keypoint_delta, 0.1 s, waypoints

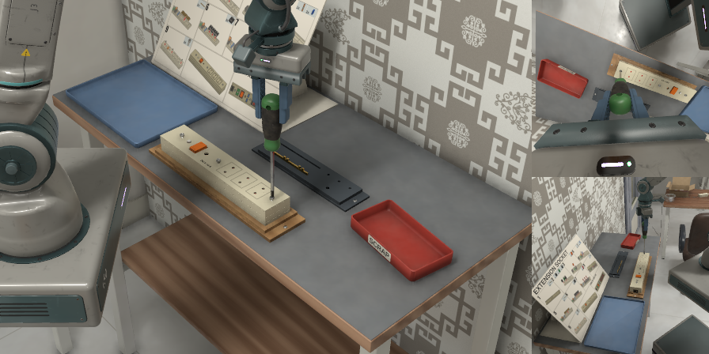R 0 723 1133, 0 100 0, -92 0 39, 31. Base. Camera 951, -1 60 80, 100 1 0

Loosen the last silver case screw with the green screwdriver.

R500506502496499519506500479 B500500500
